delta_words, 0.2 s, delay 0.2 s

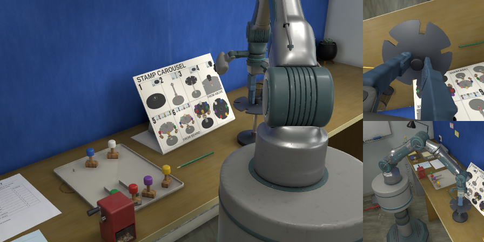R 257 580 1395, -1 100 -2, -98 -1 -19, 27. Base. Camera 755, -1 43 90, 100 1 0

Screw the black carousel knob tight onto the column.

R right 3 down 1 away 13 cw 56 tipright 1 close 26 B500500500
